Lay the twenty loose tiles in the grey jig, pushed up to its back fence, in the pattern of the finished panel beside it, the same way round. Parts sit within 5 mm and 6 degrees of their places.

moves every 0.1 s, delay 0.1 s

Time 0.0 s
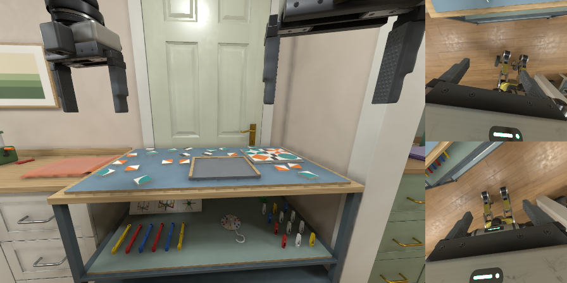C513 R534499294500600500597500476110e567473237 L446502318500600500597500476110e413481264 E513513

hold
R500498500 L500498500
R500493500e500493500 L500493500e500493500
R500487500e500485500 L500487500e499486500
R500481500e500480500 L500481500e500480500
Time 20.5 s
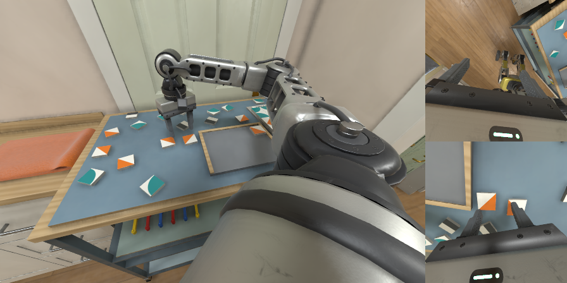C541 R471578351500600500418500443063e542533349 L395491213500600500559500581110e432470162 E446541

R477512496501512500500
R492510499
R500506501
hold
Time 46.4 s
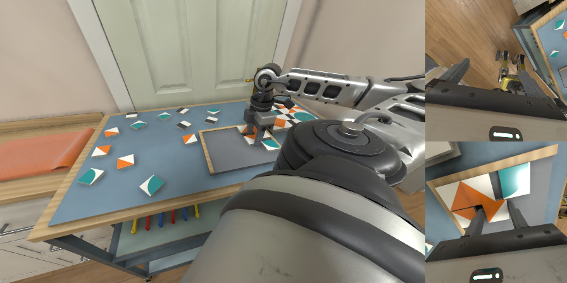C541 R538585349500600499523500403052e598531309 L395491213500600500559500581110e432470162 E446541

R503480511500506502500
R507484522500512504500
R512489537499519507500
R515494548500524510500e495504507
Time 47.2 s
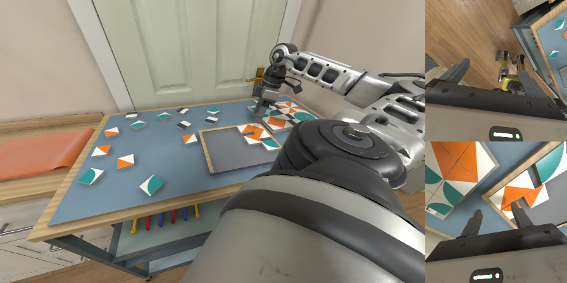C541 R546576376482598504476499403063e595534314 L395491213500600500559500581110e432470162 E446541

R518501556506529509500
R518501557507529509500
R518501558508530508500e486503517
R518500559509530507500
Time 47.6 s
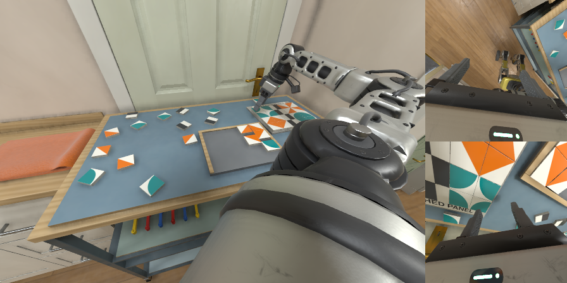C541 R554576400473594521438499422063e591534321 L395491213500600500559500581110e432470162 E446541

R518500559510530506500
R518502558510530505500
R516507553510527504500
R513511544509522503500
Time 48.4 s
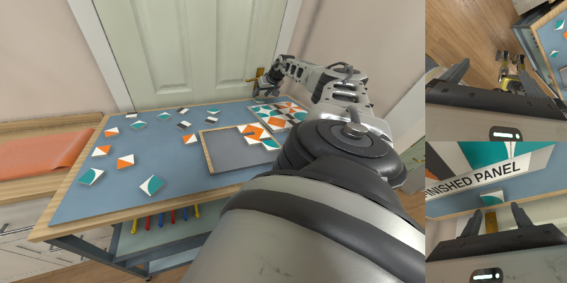C541 R565581437487583554403500477063e576533335 L395491213500600500559500581110e432470162 E446541

hold
hold
hold
R501508499
R501515499500499500500
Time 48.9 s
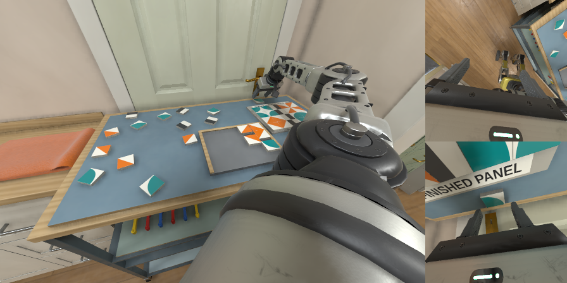C541 R565581437487583554403500477063e576533335 L395491213500600500559500581110e432470162 E446541

R501515500
R500511500
R500506500
R500502500500500500479
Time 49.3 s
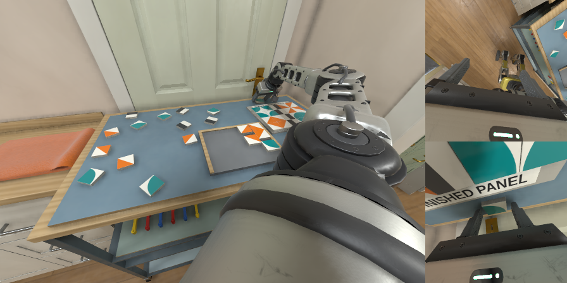C541 R566587437487583554403500476063e576533335 L395491213500600500559500581110e432470162 E446541

hold
hold
hold
hold
hold
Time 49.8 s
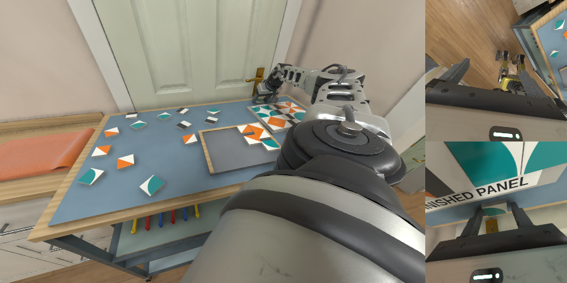C541 R566588437487583554403500476062e575533335 L395491213500600500559500581110e432470162 E446541

hold
hold
R500498500500500500490
R500488500
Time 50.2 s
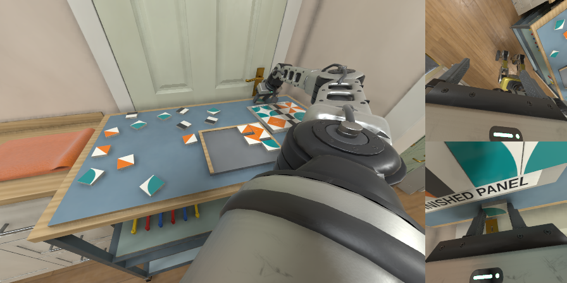C541 R566588437487583554403500476047e575533335 L395491213500600500559500581110e432470162 E446541

R499478498
R498476490500496500500
R495478479500491500500
R492485463500484500500e531505472 Le500500500
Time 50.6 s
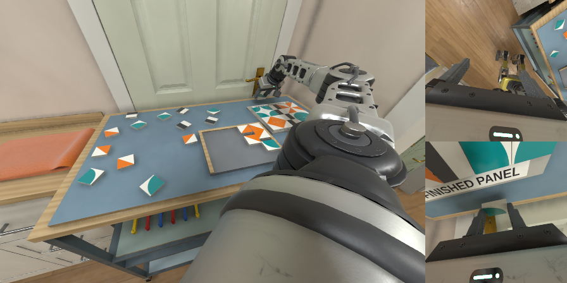C541 R565579434484583554404500472047e578533333 L395491213500600500559500581110e432470162 E446541

R488491450500478500500e535508464
R486497444500475501500e532510462
R485500442500475501500
R485501441499474500500
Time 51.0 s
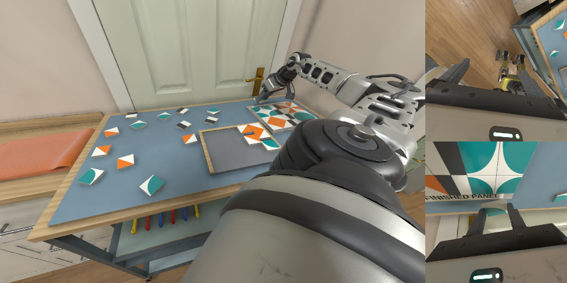C541 R560575413469583547417501443047e592535319 L395491213500600500559500581110e432470162 E446541

R485501441499474500500
R485501442499474501500e514510469
R486501441499474501500e511512471
R485501441499474500500e509510472
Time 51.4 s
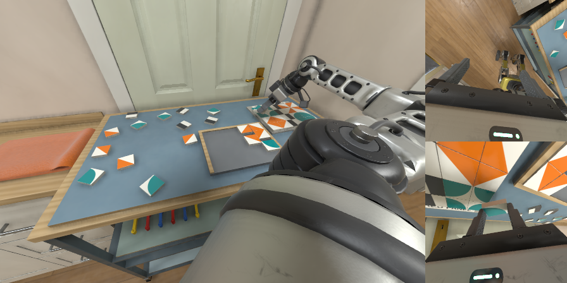C541 R554576388454583532444501417047e600539304 L395491213500600500559500581110e432470162 E446541

R485501441499474500500
R485500441499474500500
R485500441499473501500e505506475
R485500441499473501500e503507478
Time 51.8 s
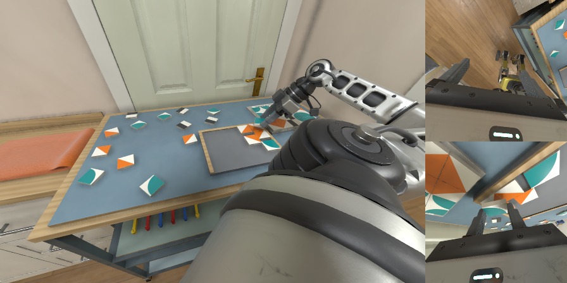C541 R548576362446583512479501402047e604542291 L395491213500600500559500581110e432470162 E446541

R486501441499474500500e502506479
R486501445499476500500e502504480
R488502452499479501500e501503483
R493505470499487501500e500503489
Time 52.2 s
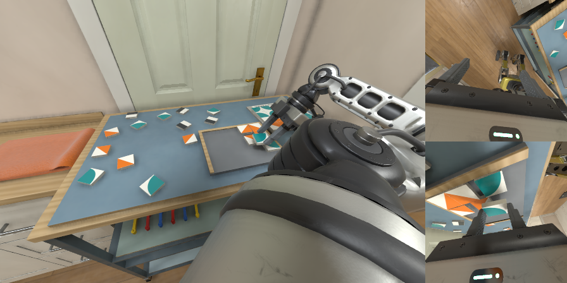C541 R542576338445583492515501401047e605544281 L395491213500600500559500581110e432470162 E446541

R497508488499494500505
R499506498
hold
hold
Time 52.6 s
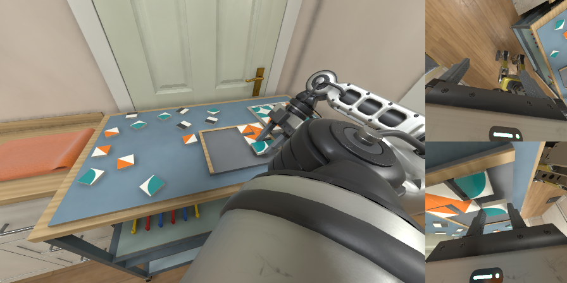C541 R540579333446583487524500403047e605545278 L395491213500600500559500581110e432470162 E446541

R500500500
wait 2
R500506500
R500512500
R500512501
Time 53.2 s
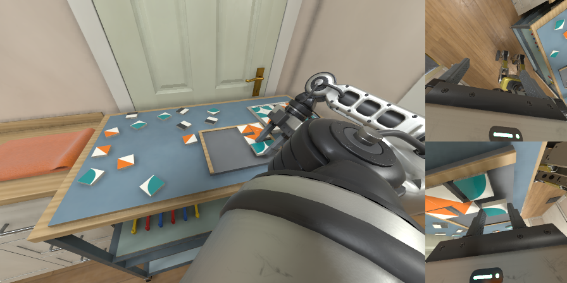C541 R540581333446583487524500403047e605545278 L395491213500600500559500581110e432470162 E446541

R500509503
R500505510
R500502515
R500501512
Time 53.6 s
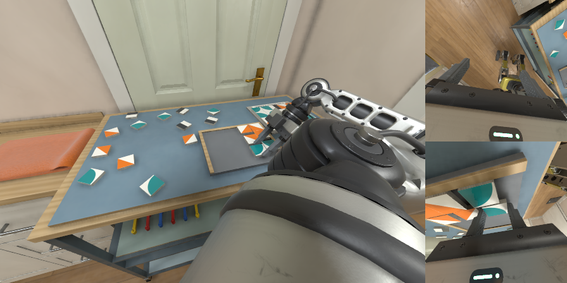C541 R540584336446583487524500403047e605546280 L395491213500600500559500581110e432470162 E446541

R500501505500500500510
R500501501500500500505
hold
hold
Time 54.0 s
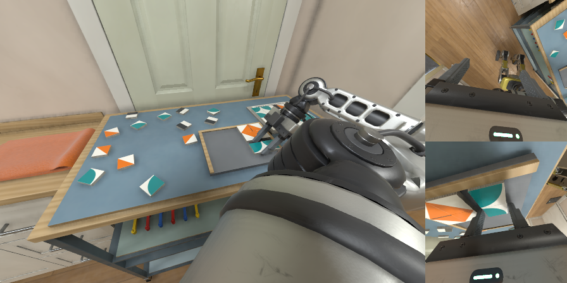C541 R540584338446583486524500403052e605546283 L395491213500600500559500581110e432470162 E446541

R500498500
R500489500
R499481501501502500511e500499501
R494483506501509498500e500497503
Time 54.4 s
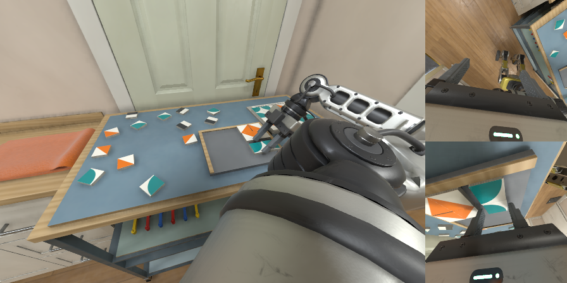C541 R540581338446583487524500403053e605545283 L395491213500600500559500581110e432470162 E446541

R489488513500518495500e501494505
R483493520500527493500
R480496524500533492500
R478498526499535491500
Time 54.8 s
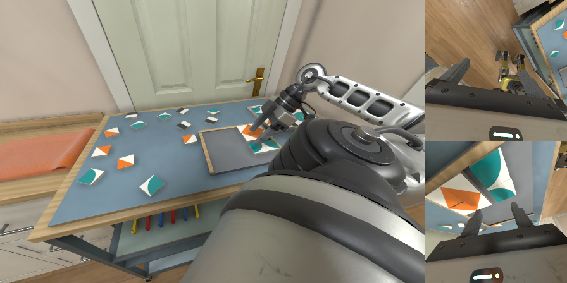C541 R535577345451587503493500400063e605542286 L395491213500600500559500581110e432470162 E446541

R478499526497535492500e492481537
R478499526496536492500e488484544
R479499526495536492500e480486550
R478500526494536493500e474491553
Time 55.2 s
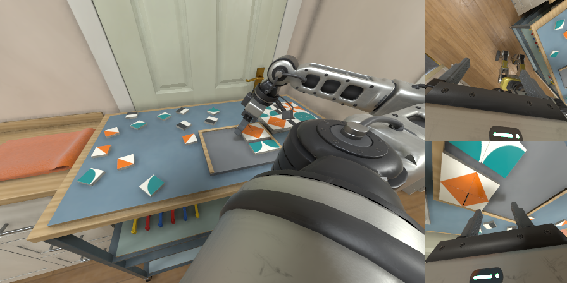C541 R525576356470593520444500417063e601533301 L395491213500600500559500581110e432470162 E446541

R478501526494536494500
R479500526493536495500
R479500526492536496500
R478500526492536497500
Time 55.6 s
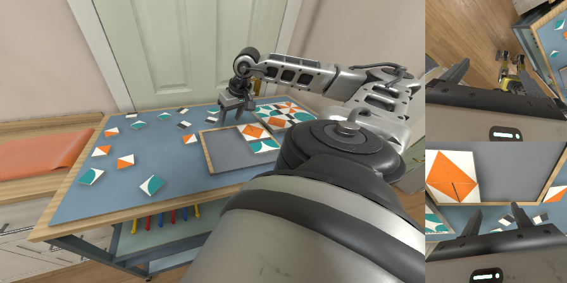C541 R516576368490597520410500457063e588530323 L395491213500600500559500581110e432470162 E446541

R478500526492536498500
R479501526491535500500
R479503526491535501500
R480508525492533501500
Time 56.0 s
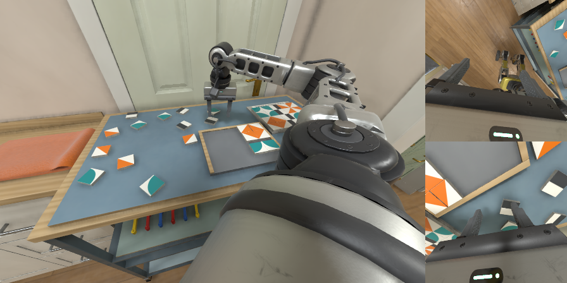C541 R507576379500600509400500509063e571532338 L395491213500600500559500581110e432470162 E446541

R482513521493530502500
R489515513496519502500
R496513506499507501500
R500507501
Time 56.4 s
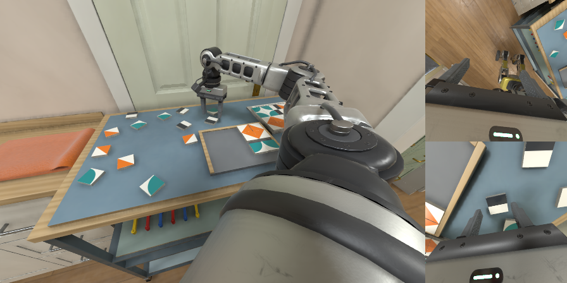C541 R500582386500600500410500544063e559534344 L395491213500600500559500581110e432470162 E446541

R500502500
R500500500
hold
hold
R499508501
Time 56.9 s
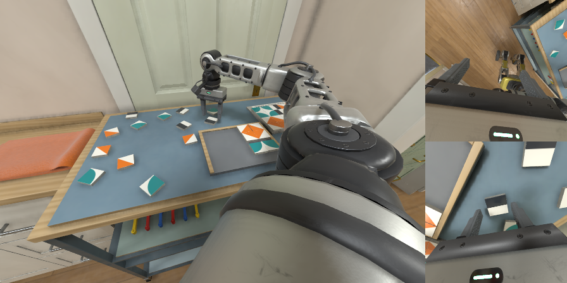C541 R500583387500600500410500544063e559534345 L395491213500600500559500581110e432470162 E446541

R498515501
R498515501
R500511500
R500506500
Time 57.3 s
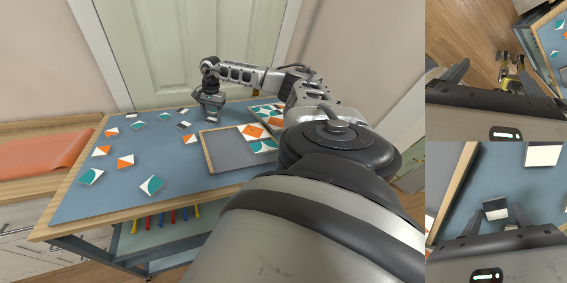C541 R500588387500600500410500544063e558535345 L395491213500600500559500581110e432470162 E446541

R500502500500500500479
R500501500
hold
hold
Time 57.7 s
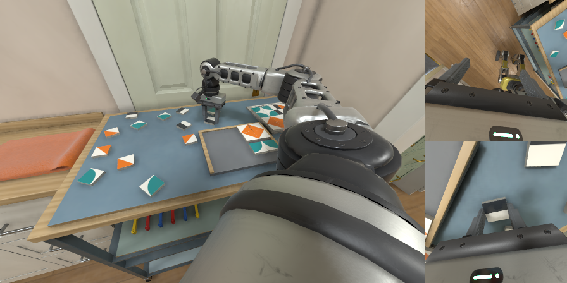C541 R500589387500600500410500544047e558536345 L395491213500600500559500581110e432470162 E446541

R500498500500500500490
R500489500
R501478499500498500500
R503476496500491500500
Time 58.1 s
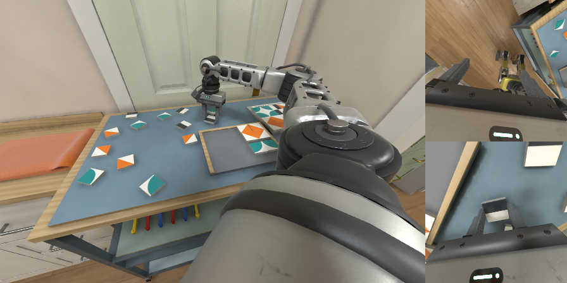C541 R500586387500600500410500543047e558535345 L395491213500600500559500581110e432470162 E446541

R506480492500483500500
R509486489500475500500
R510490486500468500500
R511495484500465500500
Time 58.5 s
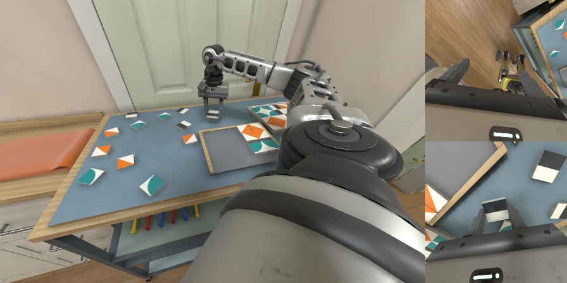C541 R503578383500600501401500515047e561534343 L395491213500600500559500581110e432470162 E446541

R512498483500465500500
R512499484500465500500
R512499484500465500500
R512500484499464499500
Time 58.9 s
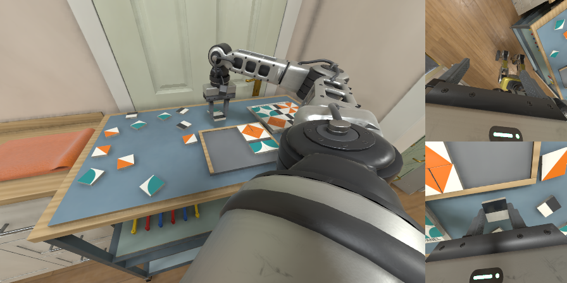C541 R508577376500600501407500463047e569532340 L395491213500600500559500581110e432470162 E446541

R512500484499464499500
R512500484500465500500
R512500484500465500500
R512500484500465500500e515500490
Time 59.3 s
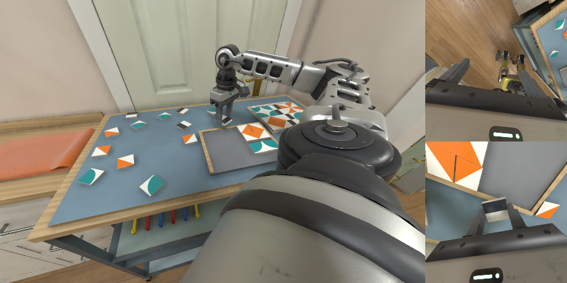C541 R513577369500600501439500421047e575531335 L395491213500600500559500581110e432470162 E446541

R512500484500465500500e514501490
R512500484499465500500e513501489
R512501485499465500500
R511501485500466500500
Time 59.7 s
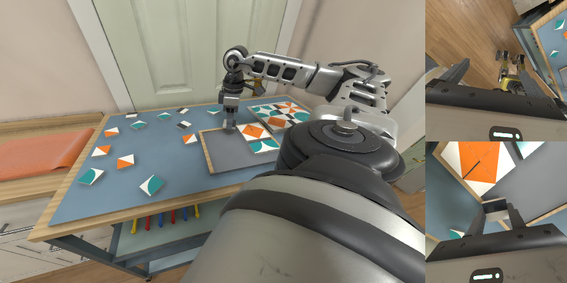C541 R518577362500600500487500401047e582531330 L395491213500600500559500581110e432470162 E446541

R509502487500470500500
R506505492500481500500
R503507497500492499505
R501505499
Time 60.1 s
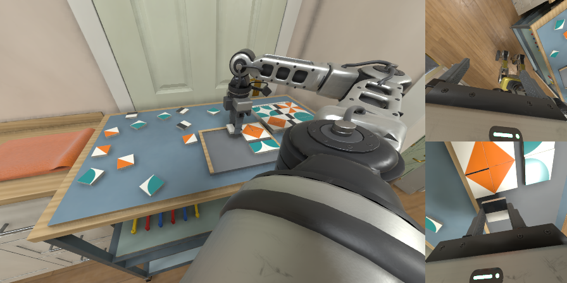C541 R522579357500600500523500403047e586530326 L395491213500600500559500581110e432470162 E446541

hold
hold
R500500500
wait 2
R500507501
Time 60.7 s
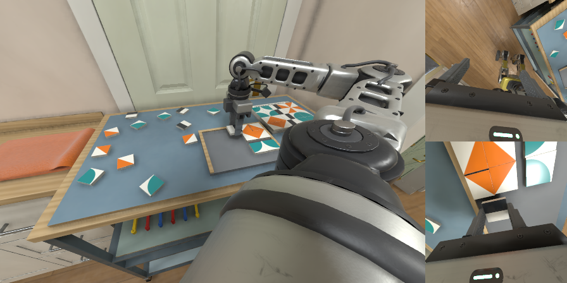C541 R522580357500600500524500403047e586530326 L395491213500600500559500581110e432470162 E446541

R499513501
R499512501499500501500
R501508501
R504505502
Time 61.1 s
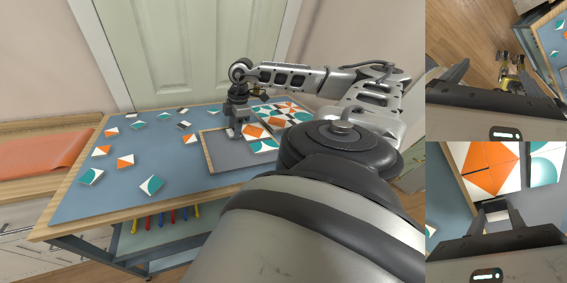C541 R521584358500600499524500403047e586530326 L395491213500600500559500581110e432470162 E446541

R505502503
hold
R501501501500500500510
R500501501500500500505
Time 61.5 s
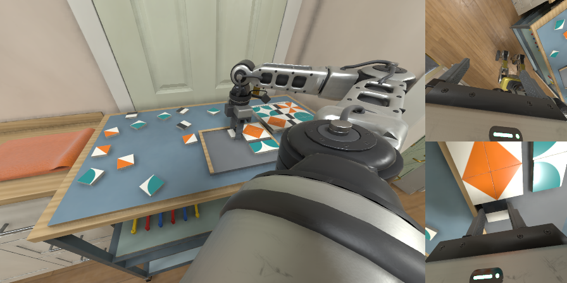C541 R523585358499600499524500403047e587529325 L395491213500600500559500581110e432470162 E446541

hold
R500500500
R500498499
R500489500
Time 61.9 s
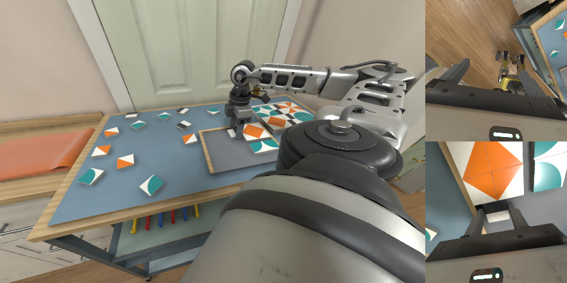C541 R523585359500600499524500403052e587529325 L395491213500600500559500581110e432470162 E446541

R498481502500501500511
R490480508500504501500
R479484517500507503500
R468491527499511504500
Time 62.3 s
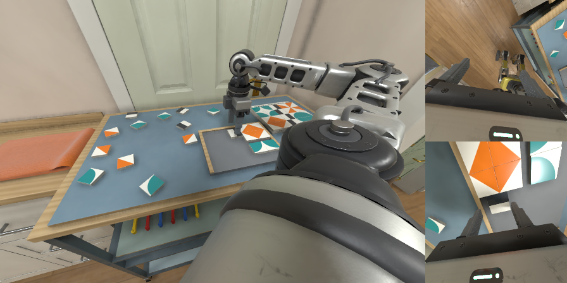C541 R520578361498600500520500402063e585530327 L395491213500600500559500581110e432470162 E446541

R461496533499514506500
R458499535500515506500
R458500536501515506500
R458500536501515507500
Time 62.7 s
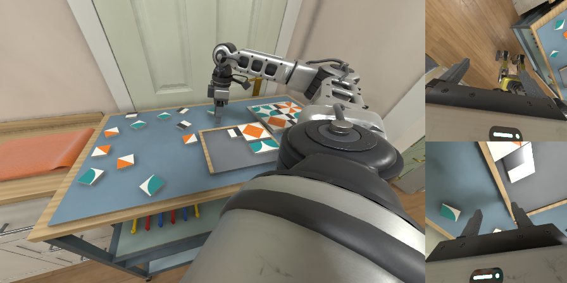C541 R503576375490599500500500400063e572532338 L395491213500600500559500581110e432470162 E446541

R458500536501515507500e463501517 Le500500499
R457500536502515507500
R457500537502515507500
R457501537502515506500
